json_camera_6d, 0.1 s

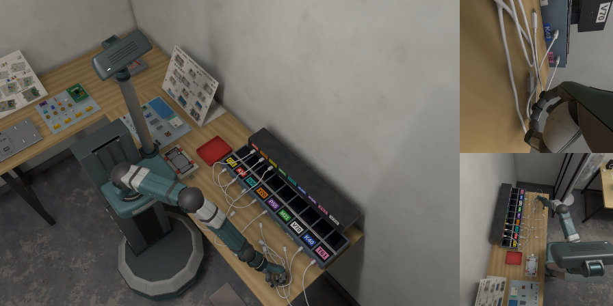R 216 587 1640, 20 96 20, 97 -23 12, 0, tips 19 38 107, 22 50 108, 6 45 62. Base. Camera 1703, -3 -57 -82
{"arm": {"position": [0.216, 0.587, 1.640], "rotation": [-0.161, -0.170, 0.972, 0.966, -0.228, 0.120], "gripper": 0.000, "thumb": [0.019, 0.038, 0.107], "index": [0.022, 0.050, 0.108], "middle": [0.006, 0.045, 0.062]}, "base": [0.000, 0.000, 0.000]}

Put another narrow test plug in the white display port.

{"arm": {"position": [0.216, 0.588, 1.648], "rotation": [-0.160, -0.169, 0.972, 0.967, -0.227, 0.120], "gripper": 0.000, "thumb": [0.019, 0.046, 0.102], "index": [0.021, 0.043, 0.103], "middle": [0.006, 0.044, 0.063]}, "base": [0.000, 0.000, 0.000]}
